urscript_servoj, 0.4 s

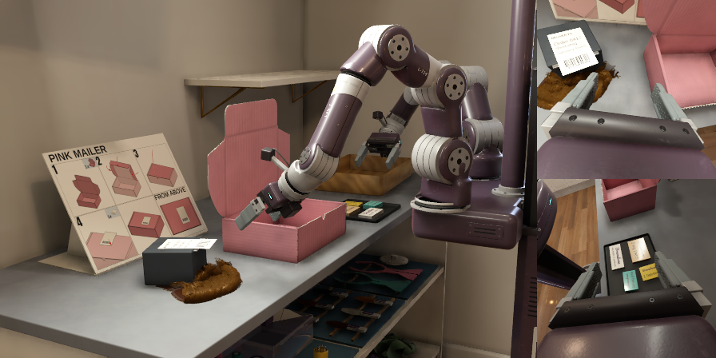R joints 44 28 44 58 -139 -94 -143, 409 -320 943, 5 85 -53, 100 -8 -3, 94. L joints 55 6 42 105 -95 -46 -143, 405 403 929, 74 -19 -65, -25 -97 0, 94. Torso joints 636. Base. Camera -325 1664 1303, 48 -86 -19, -87 -49 0
servoj([0.7608, 0.4953, 0.7738, 1.0179, -2.4320, -1.6399, -2.4923]) # right
rq_move(0) # right
servoj([0.9627, 0.1094, 0.7249, 1.8292, -1.6554, -0.8035, -2.4957]) # left
rq_move(0) # left
set_torso([0.636])
set_base([0.000, 0.000, 0.0000])

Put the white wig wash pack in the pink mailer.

servoj([0.7520, 0.5217, 0.7613, 0.9897, -2.4762, -1.6706, -2.5553]) # right
servoj([0.9629, 0.1109, 0.7238, 1.8283, -1.6574, -0.8057, -2.4945]) # left
